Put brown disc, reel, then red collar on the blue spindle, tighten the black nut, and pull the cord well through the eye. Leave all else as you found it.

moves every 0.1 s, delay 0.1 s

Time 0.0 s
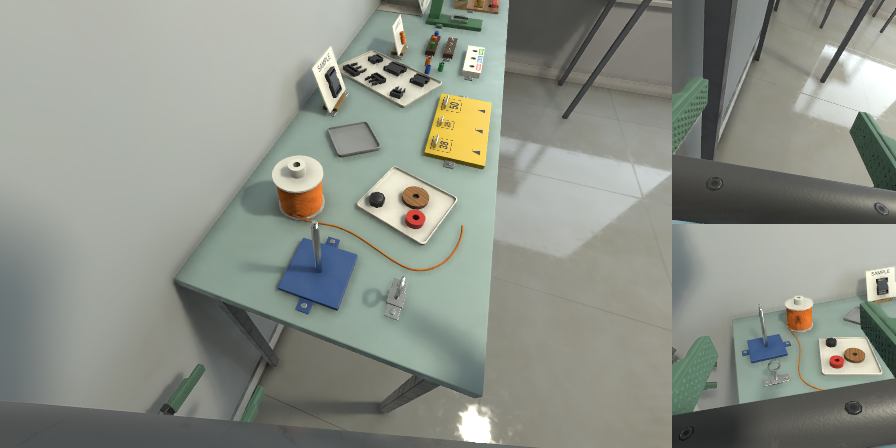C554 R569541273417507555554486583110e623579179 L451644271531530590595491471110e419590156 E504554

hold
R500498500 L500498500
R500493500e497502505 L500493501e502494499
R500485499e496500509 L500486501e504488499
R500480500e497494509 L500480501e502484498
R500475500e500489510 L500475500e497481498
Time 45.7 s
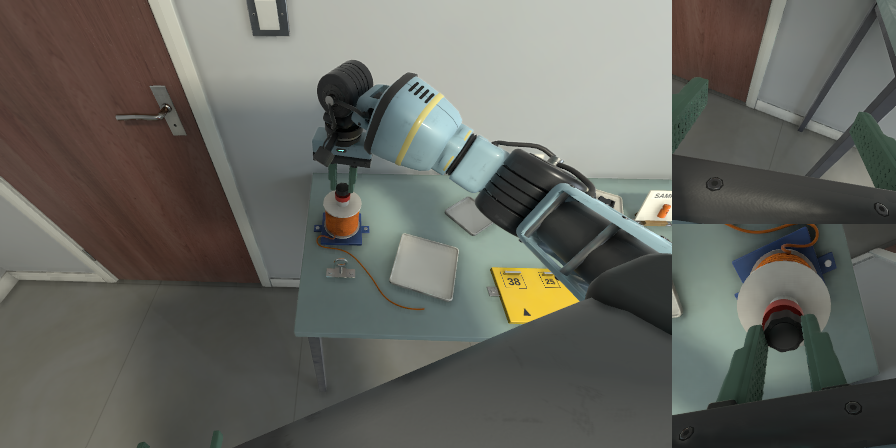C551 R499612367500600500402500519028e559568321 L435647259491530595599491513110e452598138 E480550

R500502501500555500500e496511496
R501502501500555500500
R501502501500556500500
R501502501500556500500
R501502500500556500500e494510495
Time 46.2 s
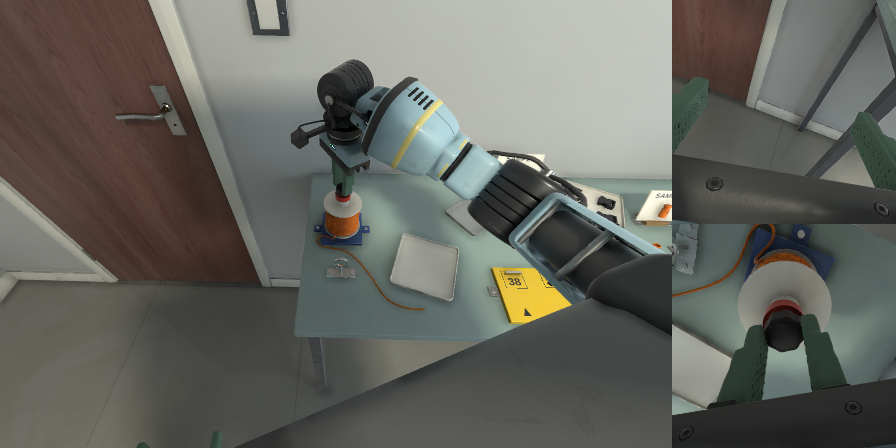C551 R499611367500600500456500590028e557572319 L435647259491530595599491513110e452598138 E480550

R501502500500556500500
R501502500499556500500
R502502500499555500500e491511495
R502502499499555499500
R501503499499556499500
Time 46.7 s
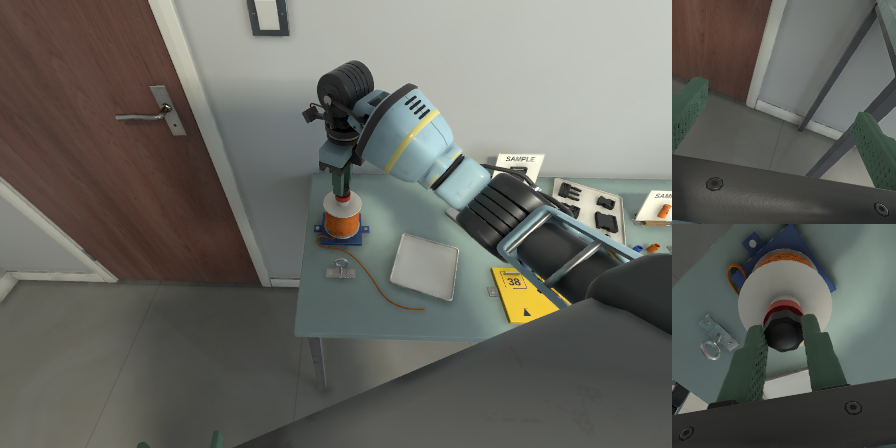C551 R499612368499600501553500585028e554577317 L435647259491530595599491513110e452598138 E480550

R501503499499555500500
R501503499499554500500e496505497
R501503498499553500500
R501503498499553500500e499502499
R501503498499553500500e501499500
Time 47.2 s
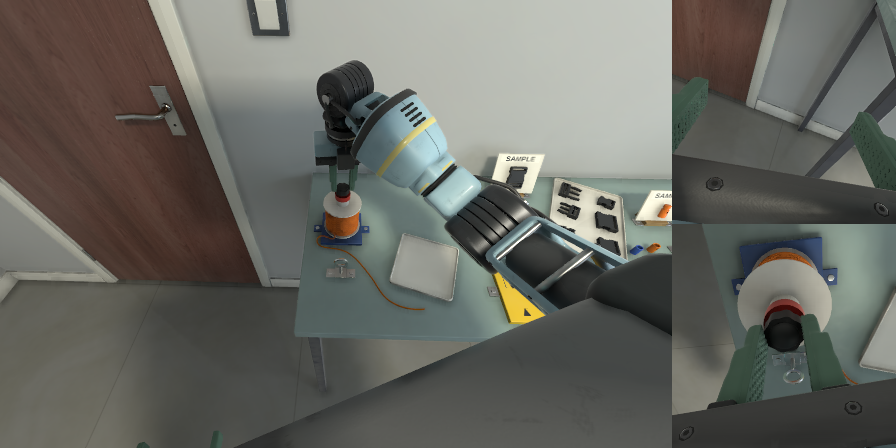C551 R499611368500600501600500501028e550580315 L435647259491530595599491513110e452598138 E480550

R500503498499553500500
R500503498499553500500e500501500
R500503498499553500500
R500503498499553500500e501501500
R500503499499553500500e501500500
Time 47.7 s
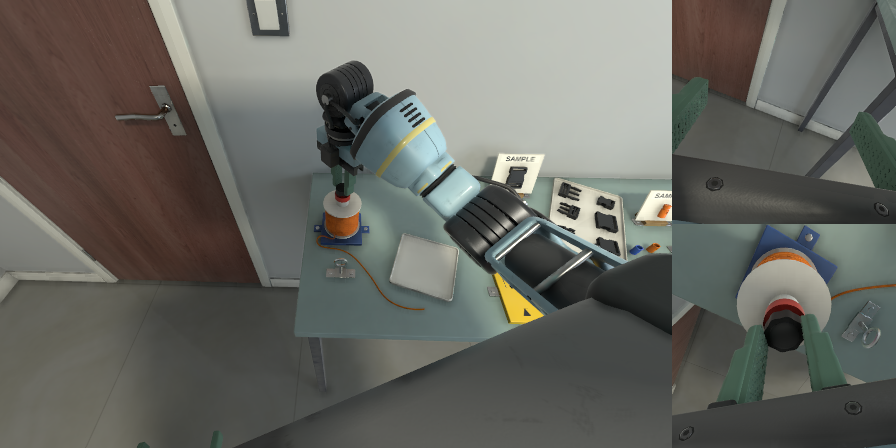C551 R499612368501600501557500418028e550580315 L435647259491530595599491513110e452598138 E480550

R499503499499554501500e500501499
R499503499499555500500
R499503499499543500500
R499503499499522500500
hold
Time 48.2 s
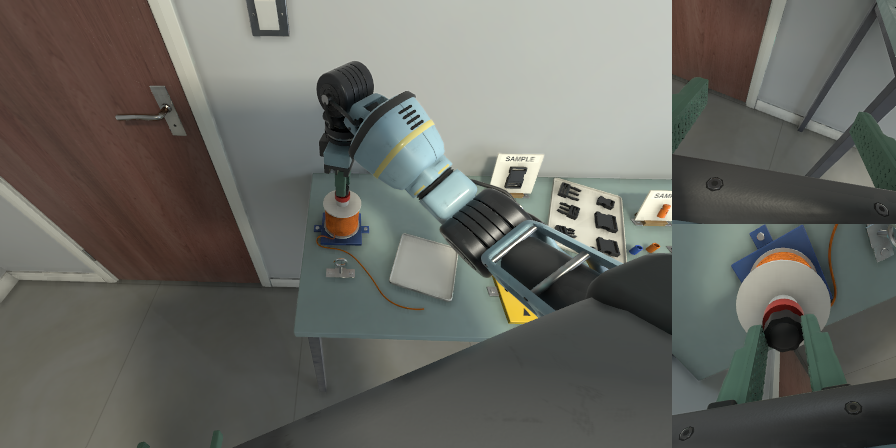C551 R499612368500600500469500405028e549581314 L435647259491530595599491513110e452598138 E480550

hold
R500500500500500500500
hold
hold
hold
R499501500500478500510e513488508
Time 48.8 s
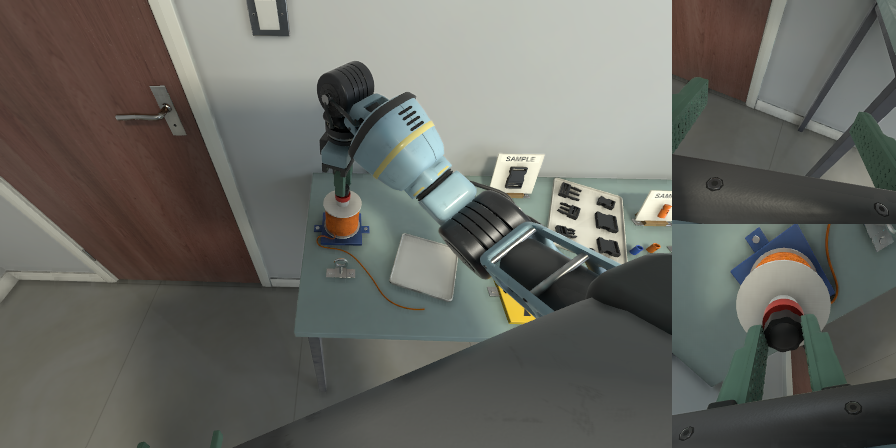C551 R499612368500600500464500407028e549581314 L435647259491530595599491513110e452598138 E480550

R498502500500455500509e525475515
R500502500499446500500e524472515
R501501500499445500500
R501500500500445501500
R500500500500446501500
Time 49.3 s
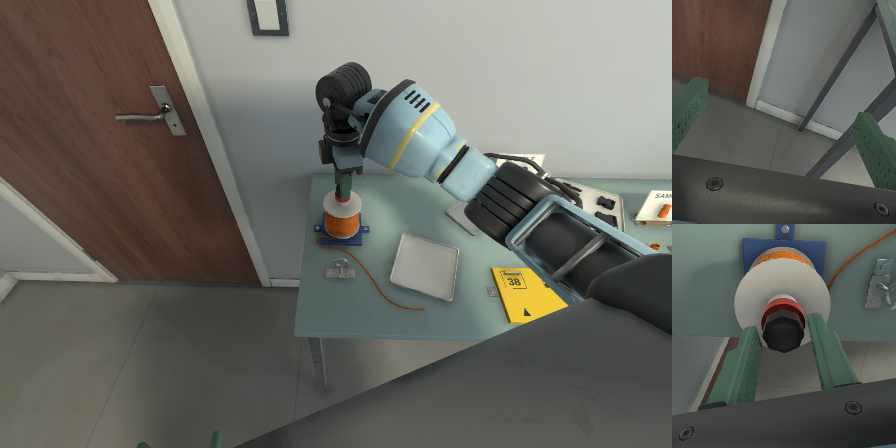C551 R499613367501600500535499406037e557572319 L435647259491530595599491513110e452598138 E480550

R500500501500446500500
R500500501500445500500
R500500500500446500500
R500500500500446501500
R500501500500446501500
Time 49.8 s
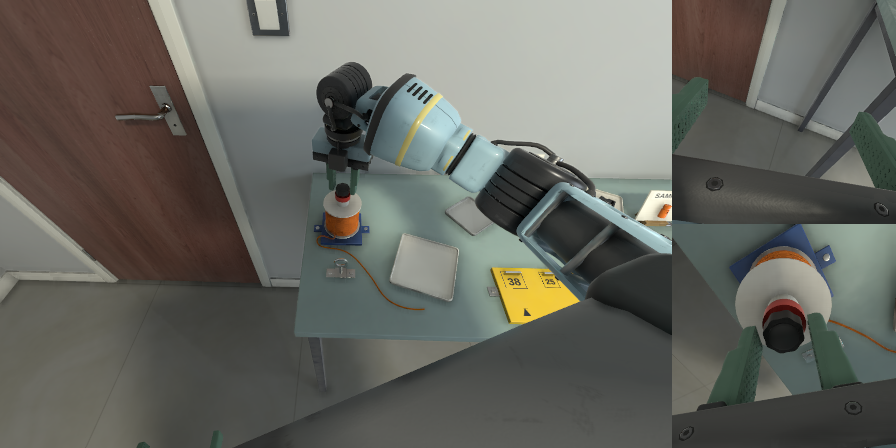C551 R499613368501600500598499480037e559568321 L435647259491530595599491513110e452598138 E480550

R500500500501445500500
R500500500501445500500
R500500500500446500500
R499500500500446500500
R500500500500445500500
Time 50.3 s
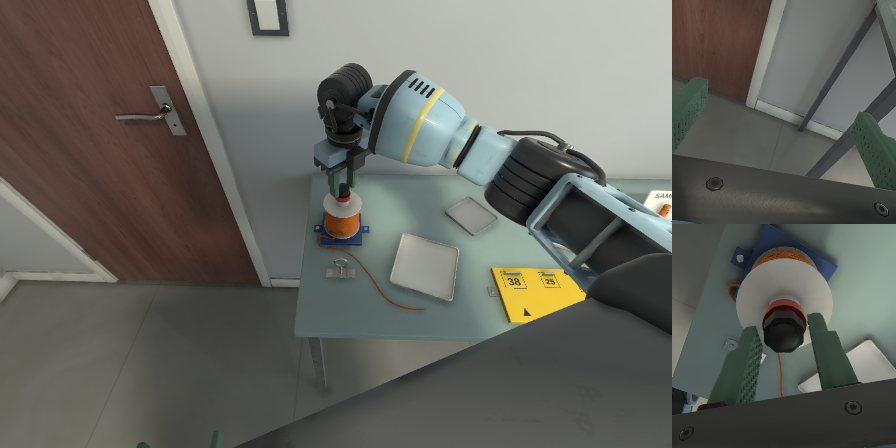C551 R499613367500600500569500572037e561564322 L435647259491530595599491513110e452598138 E480550

R500501500500445500500
R500500501500446500500
R500500500500446500500
R500500500500446500500
R500501500500445500500
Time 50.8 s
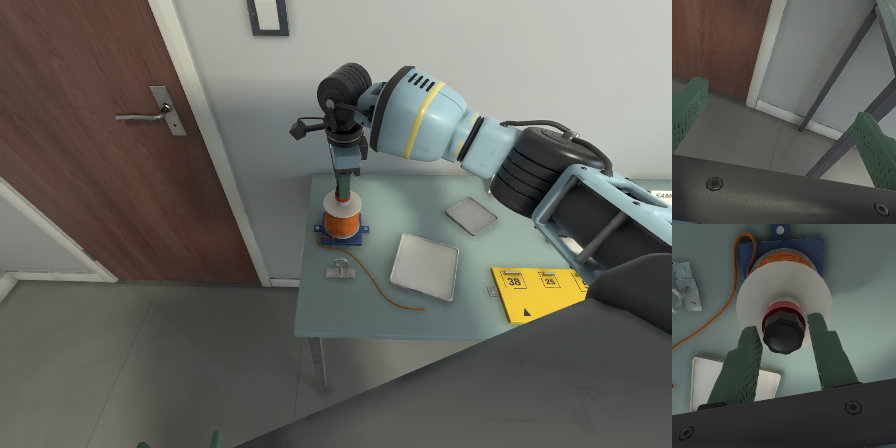C551 R499613368500600500475500597037e562561323 L435647259491530595599491513110e452598138 E480550

R500500500500445501500
R500501499500445500500
R500500500500445500500
R499500500500445500500
R499500500500446500500
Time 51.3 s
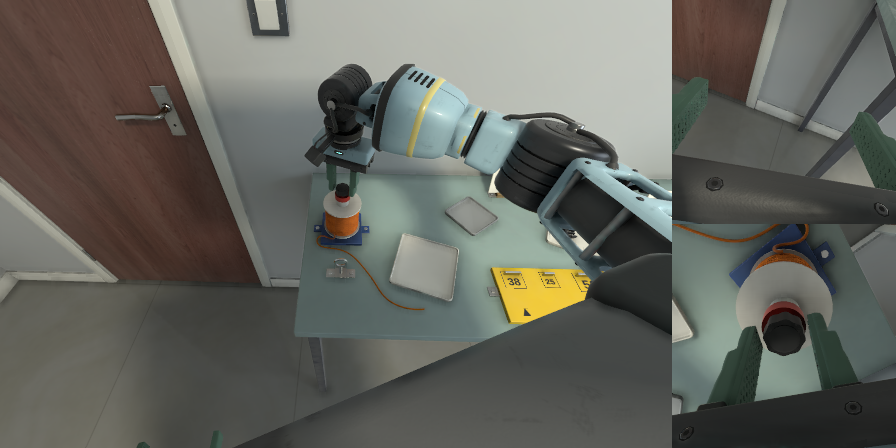C551 R499613367500600500404500530037e563558324 L435647259491530595599491513110e452598138 E480550

R500501500500446500500
R500500500500453500463
R500500500500491500500
R500500500500532500500
R499500500500553500500
